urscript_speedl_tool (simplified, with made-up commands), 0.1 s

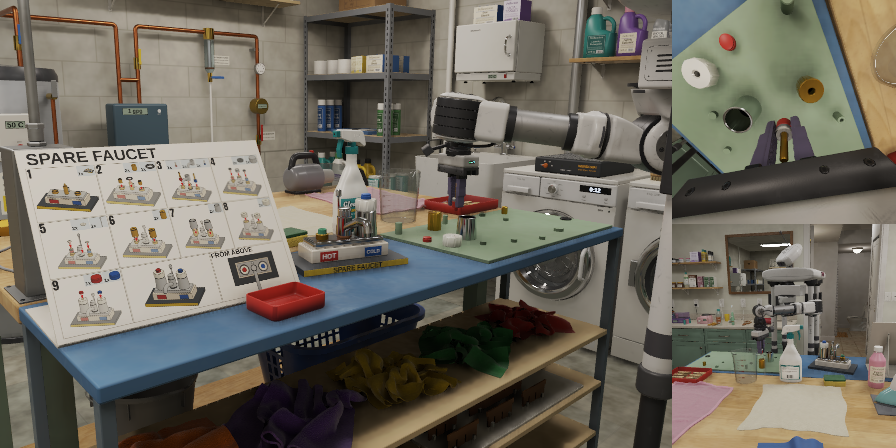R 309 259 1502, 0 100 -1, -42 1 91, 20. Base. Camera 1208, 0 21 98, 100 -1 0

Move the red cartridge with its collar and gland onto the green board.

speedl(in_tool([-0.174, 0.048, 0.068, 0.00, 0.00, 0.00]), a=5)
rq_move(255)
set_base([0.000, 0.000, 0.00])
